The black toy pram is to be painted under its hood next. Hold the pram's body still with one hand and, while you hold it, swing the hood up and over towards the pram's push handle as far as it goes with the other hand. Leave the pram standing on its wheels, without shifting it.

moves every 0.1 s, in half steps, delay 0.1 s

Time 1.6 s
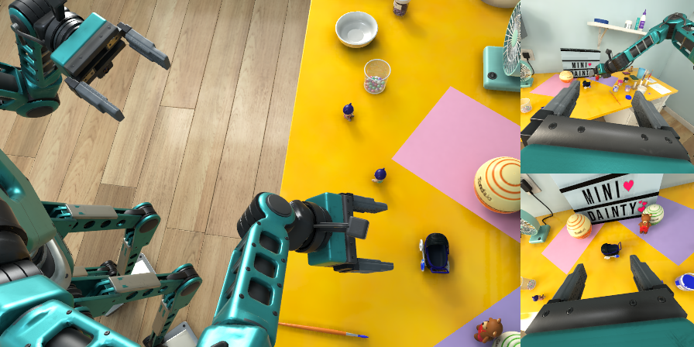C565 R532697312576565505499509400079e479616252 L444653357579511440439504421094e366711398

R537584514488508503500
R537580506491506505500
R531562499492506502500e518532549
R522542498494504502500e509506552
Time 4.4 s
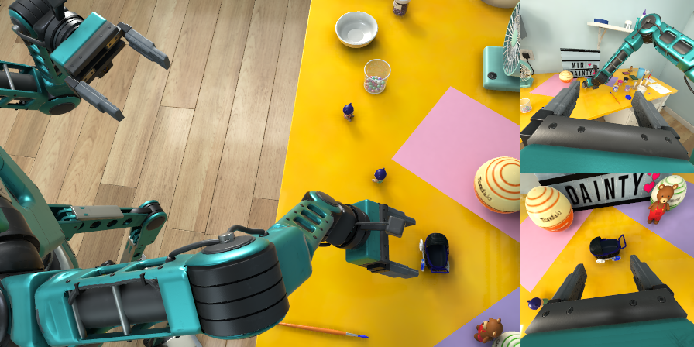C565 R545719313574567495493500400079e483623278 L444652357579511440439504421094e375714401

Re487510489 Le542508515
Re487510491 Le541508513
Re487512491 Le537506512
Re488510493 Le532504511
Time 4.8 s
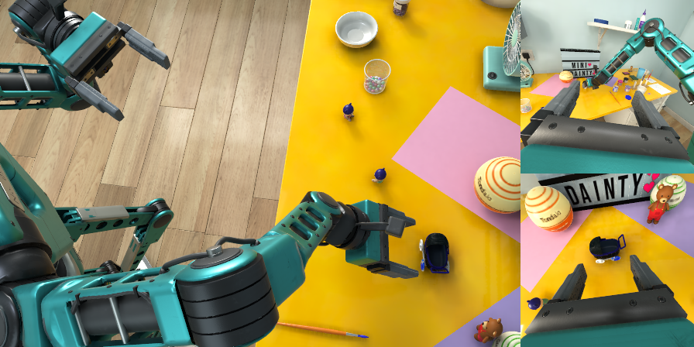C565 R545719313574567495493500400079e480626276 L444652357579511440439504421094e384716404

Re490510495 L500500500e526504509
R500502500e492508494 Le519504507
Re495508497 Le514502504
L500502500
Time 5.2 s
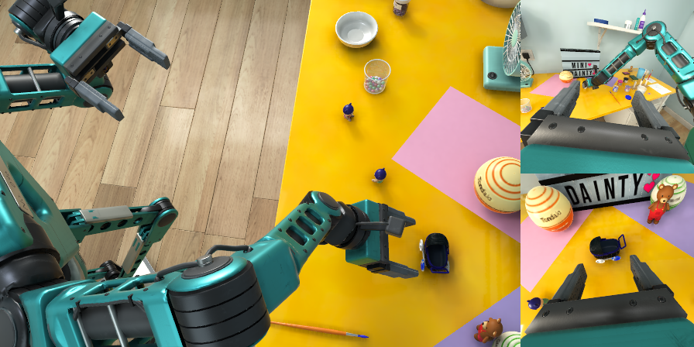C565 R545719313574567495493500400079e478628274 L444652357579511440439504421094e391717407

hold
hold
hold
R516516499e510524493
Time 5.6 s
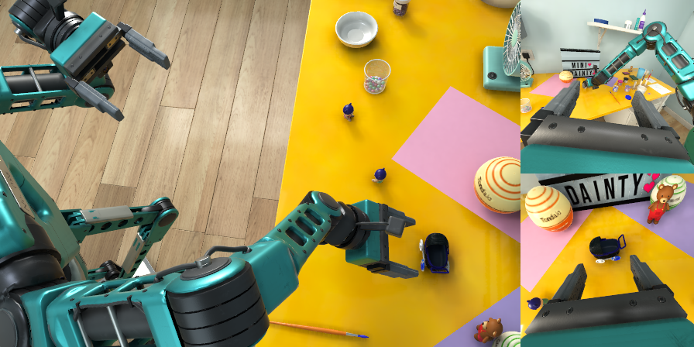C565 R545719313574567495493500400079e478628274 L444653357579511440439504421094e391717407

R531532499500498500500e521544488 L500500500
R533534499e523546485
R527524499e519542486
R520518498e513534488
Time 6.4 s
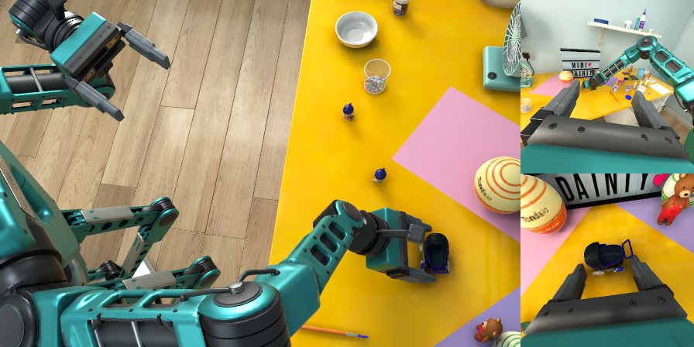C565 R553728313574567495494500400079e483640270 L444652357579511440439504421094e392717407

R500500500500500500474
hold
R500500500
hold
hold
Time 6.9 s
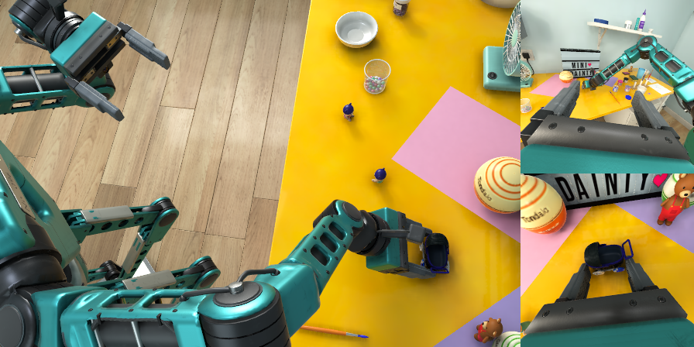C565 R553728313574567495494500400060e483640270 L444652357579511440439504421094e392717407

hold
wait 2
R500482500e498498486 L517510501506502505472
R497462503e496496470 L537520504510502512500
R484446515500492500500 L556532505516504520500
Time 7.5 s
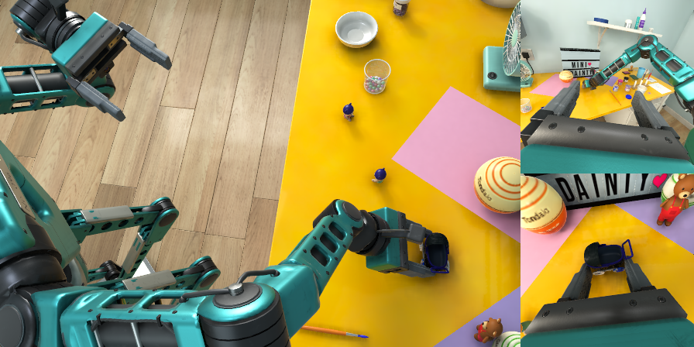C565 R553726313574567495494500400059e483640269 L446653357578513439438505421094e392717407

R467440528500482500500 L571540509522506525500
R448448544500474500500 L580544510522506527500
R434466554500470500500 L580544510522506527500
R430480560500466500500 L580544510524506526500e539450499
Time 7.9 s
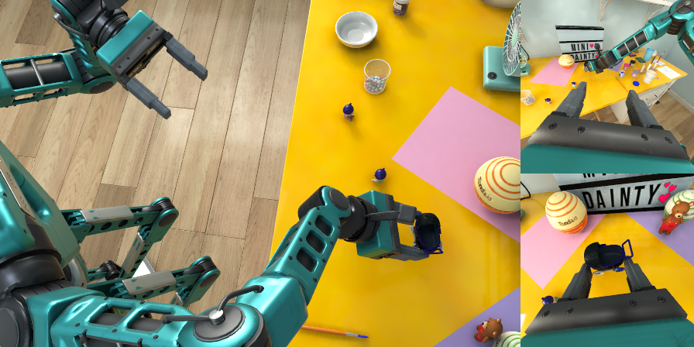C565 R546714319574567504506500400059e479634262 L461662358572536440434504425067e397709410

R430486562500466500500 L580546510525506528500e541448492
R430492560500466500500e498498492 L581546508525506528500e542442488
R430496560500466500500e503510489 L579546508524506526500
R429498558502466499500 L581548508524506526500
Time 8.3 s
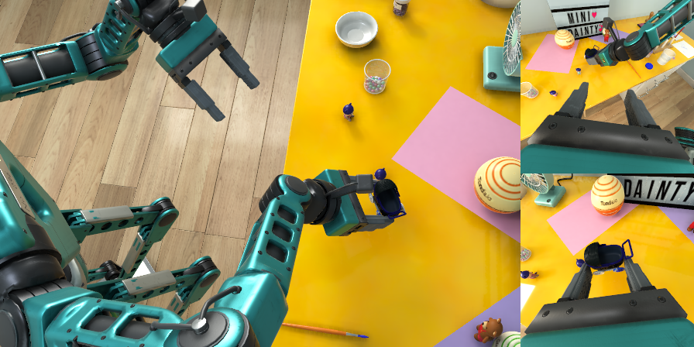C565 R530710332571567523531500405059e477632261 L479672360558560445430504429066e406697409

R429498558500466500500 L581552506524504526500
R429500558500466500500 L575560499522504525500
R433500555501468502500 L569564495519504522500
R446502543501476502500 L552556491515504515500
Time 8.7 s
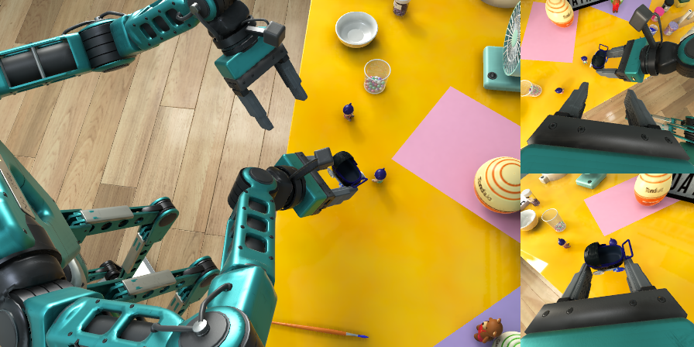C565 R515710346563567541555499416059e478632262 L496684361541579455426501433066e415682402

R463500530500482500500 L532542489511502509500
R481500514 L517522493
R495500504 L505506496
hold
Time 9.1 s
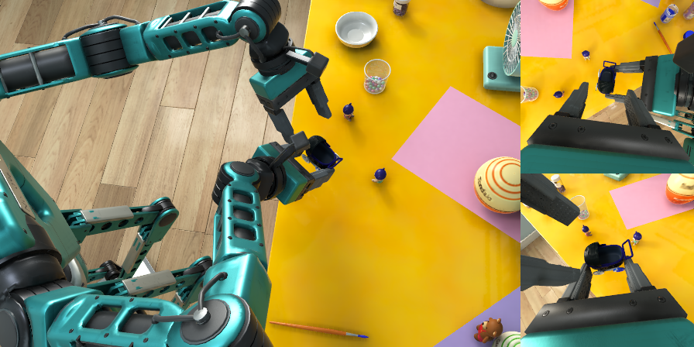C565 R506710352556567549566500425059e478632265 L504693359533586461425500434066e419676393

hold
L506512492499500498483
L513524486
L514530483
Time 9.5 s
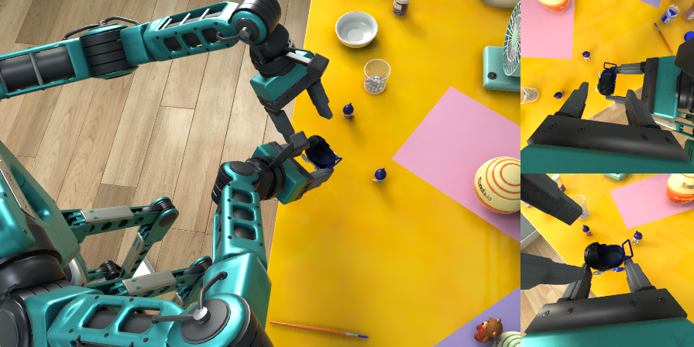C565 R506710352556567549566500425059e478632265 L504694359534586461425500434066e419676393

L513530486
L511526487
L508520491
L503510495
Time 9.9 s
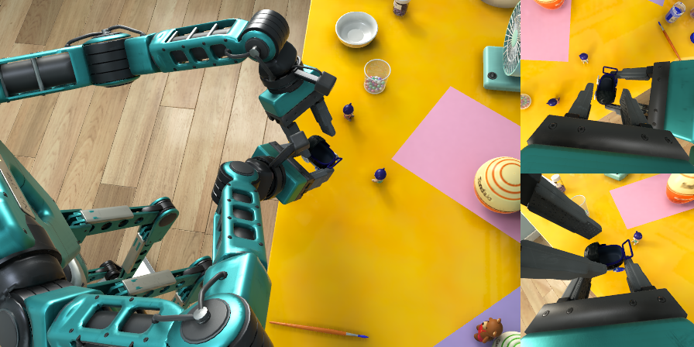C565 R506710352556567549566500425059e478632265 L507701355534586461425500434049e420678390

L502504499
hold
L500498500499502498485
L499498498
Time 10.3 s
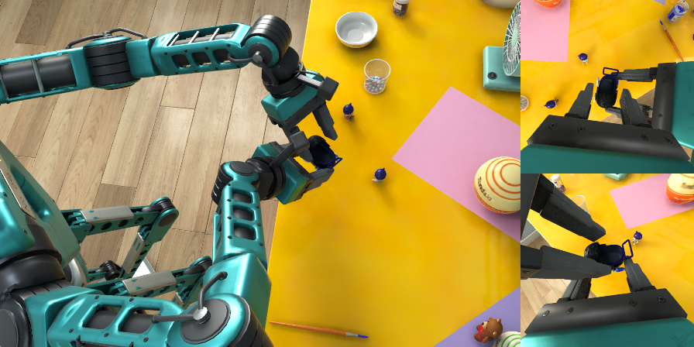C565 R506710352556567549566500425059e478632265 L508702355534586461425500434049e420678389

L500500500500500500500
hold
hold
hold
L500498500
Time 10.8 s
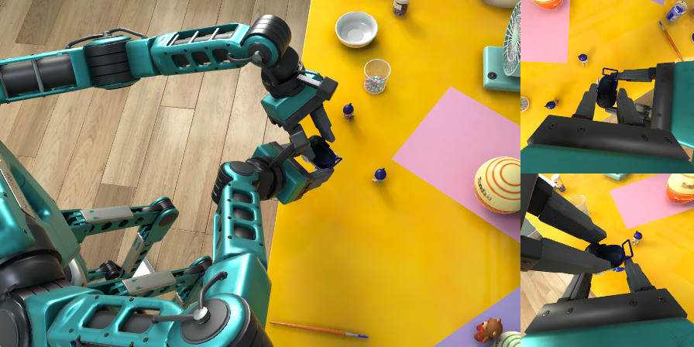C565 R506710352556567549566500425059e478632265 L508702355534585461424501435036e420678389

L501494498
L505490494
L506486492
L507490490
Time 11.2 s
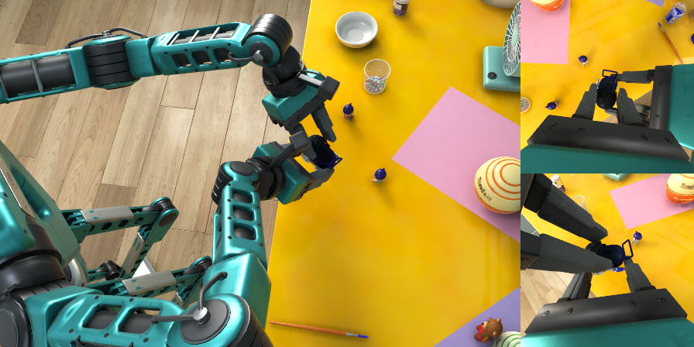C565 R506710352556567549566500424059e478632265 L508700354534585461424501435036e421677388

L509494489
L508496491
L505498494
hold
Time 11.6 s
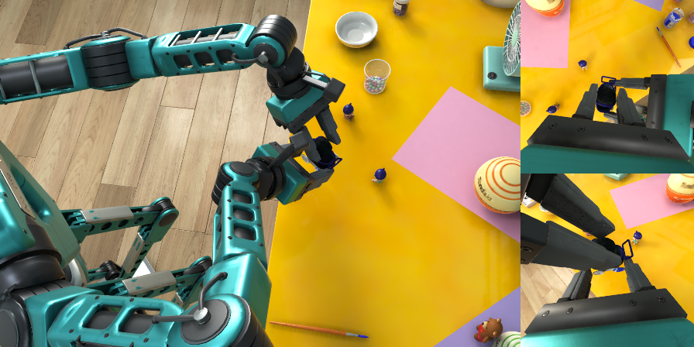C565 R506710352556567549566500424059e478632265 L510699352534585461424501435036e422674385

hold
hold
L502500499500500500516
hold
hold
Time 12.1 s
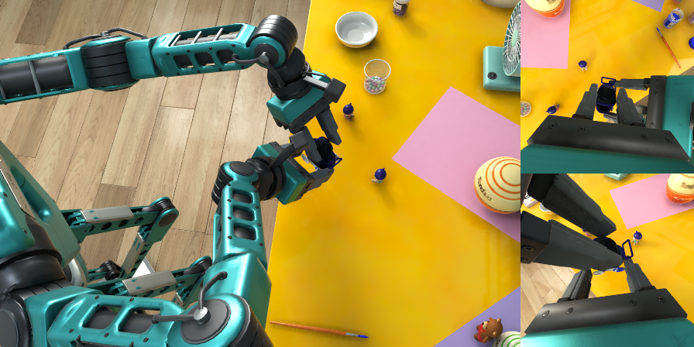C565 R506710352556567549566500424059e478632265 L510699352534585461424501435036e422673385

hold
hold
hold
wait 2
L492482509500500500504
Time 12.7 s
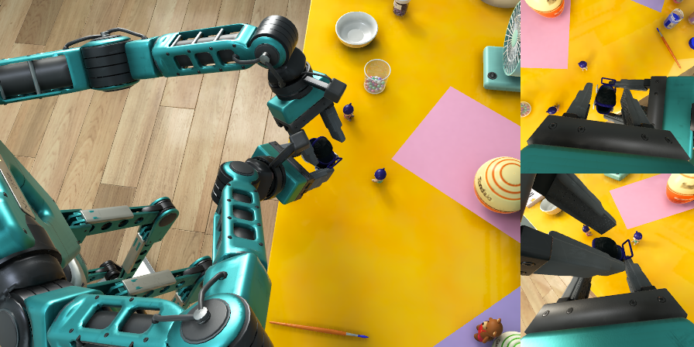C565 R506710352556567549566500425059e478632265 L510699352534585461424501435052e422673385

R503500497 L480462518500500500518
R517500487500508500500 L460446526
R536500473500516500500 L440440530
R556500455500526500500 L423448529
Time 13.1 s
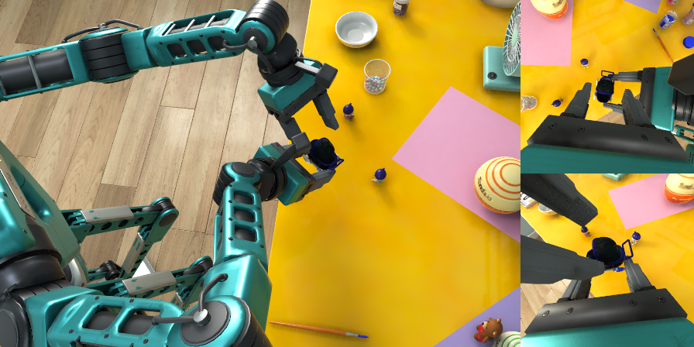C565 R508710351557567547564500423059e478632264 L506691355535585461424501435060e420674391

R573500442500534500500 L415460524
R579500435500538500500 L426474519
R581502433500538500500 L448484513
R581506433500538500500 L473492506
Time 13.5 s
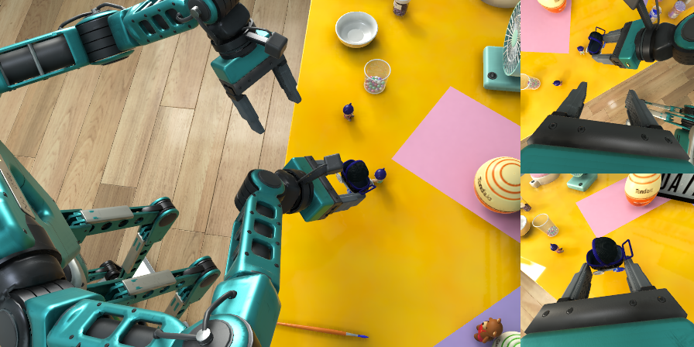C565 R522710339567567533544500410059e478634259 L489682361535585461424501434070e415679404

R581508433500538500500
R579514434499538498500 L498500501
R577520434499538498500
R572534440500534500500 L500500500
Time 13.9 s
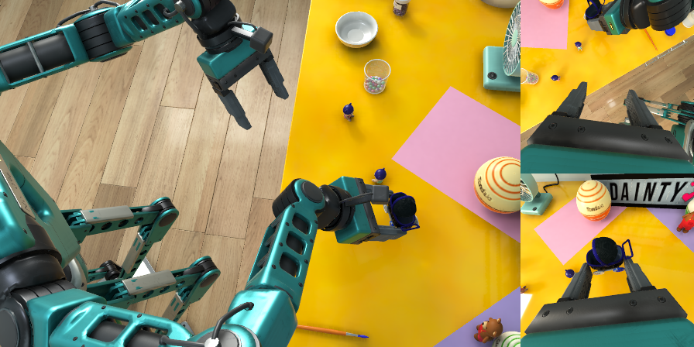C565 R540712324573567512516500401059e479637258 L485681362535585461424501435070e413680406

R560546449500530500500
R537550469499518498500
R515548487500508500500
R503538497
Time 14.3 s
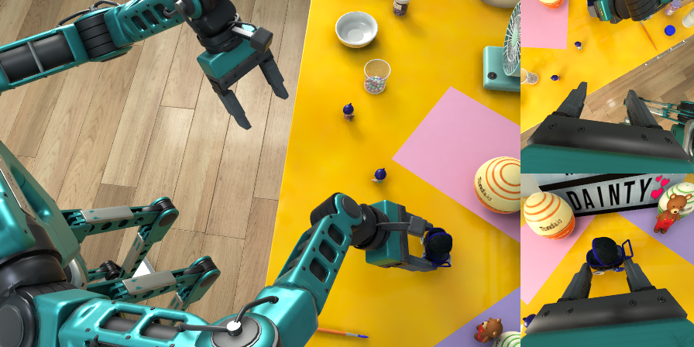C565 R553722313574567496494500400059e483643262 L485681362534585461424501435070e413680406

R500526500
R498514501
hold
hold
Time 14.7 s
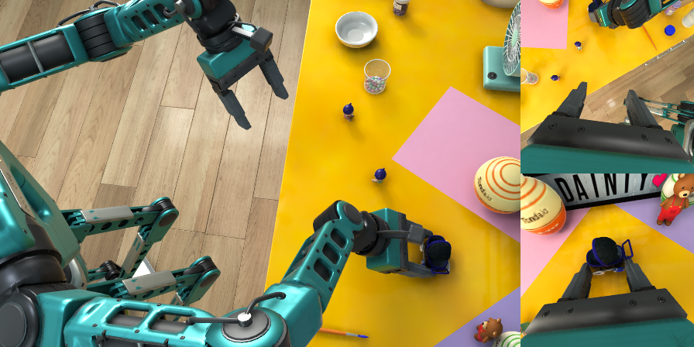C565 R554728312574567495493500400059e484646264 L485681362534585461424501435070e413680406

R498502501500500500520
hold
hold
hold
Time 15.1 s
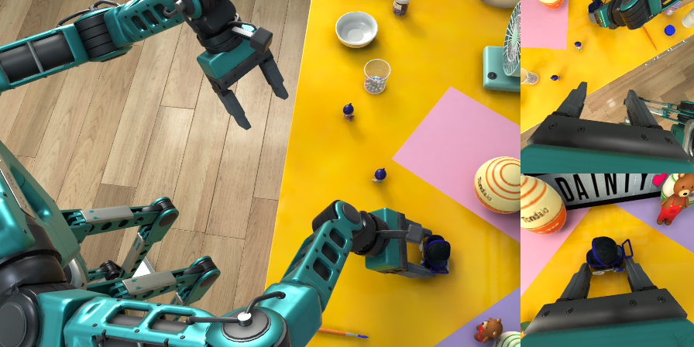C565 R553728313574567495493500400066e484646264 L485681362534585461424501435070e413680406

hold
hold
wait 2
R486486502
R469470501
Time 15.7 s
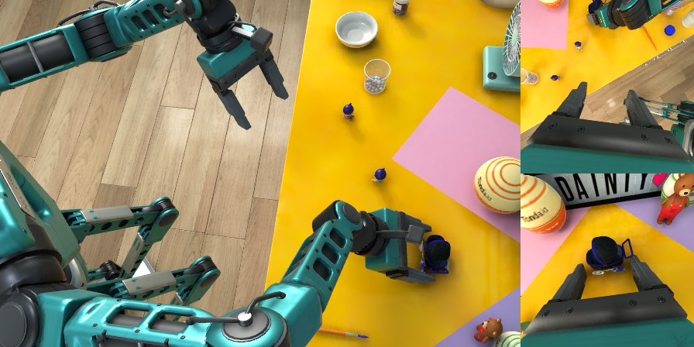C565 R553728313574567495493500400079e484646264 L485681362534585461424501435070e413680406

R455452494
R447440484
R451428466
R458424448
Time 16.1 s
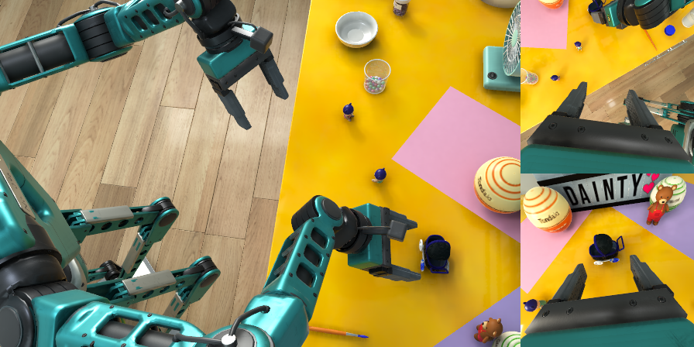C565 R544718311574567495493500400079e480641257 L485681362534585461424501435070e413680406

R465424437
R471430436e447500411
R479444448e457508431
R485460463
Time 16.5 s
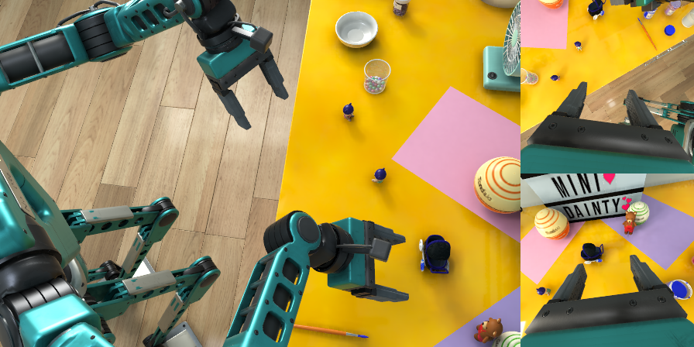C565 R535700297574567496494501400079e468639234 L485681362534585461424501435070e413680406

R492480479
hold
hold
hold
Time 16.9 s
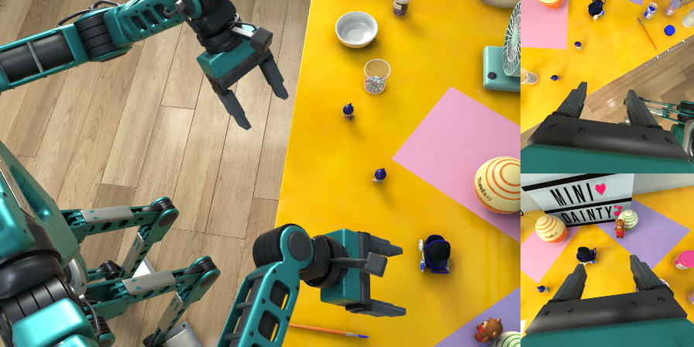C565 R533696294574567495493500400079e466641231 L485681362534585461424501435070e413680406

hold
hold
hold
hold
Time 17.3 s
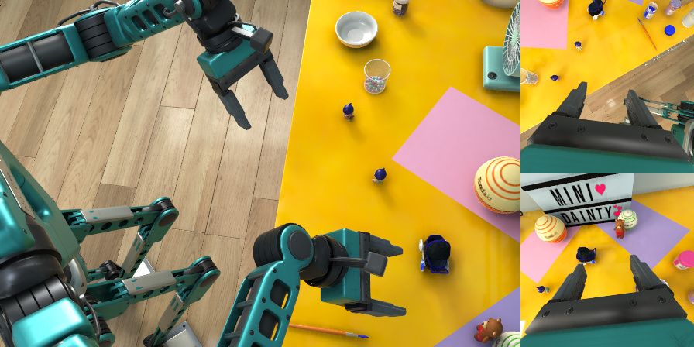C565 R534696294574567495493500400079e466640231 L485681362534585461424501435070e413680406

hold
hold
hold
hold
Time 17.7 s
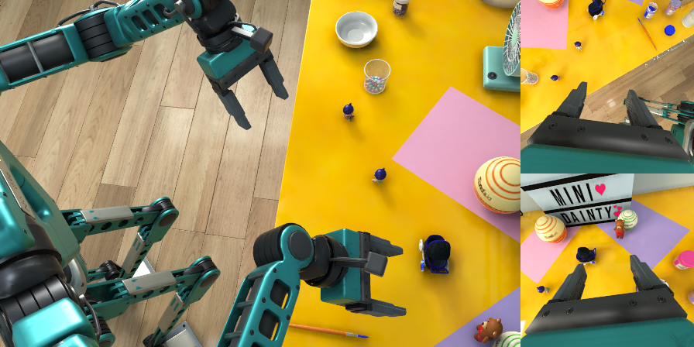C565 R534696294574567495493500400079e466640231 L485681362534585461424501435070e413680406

done
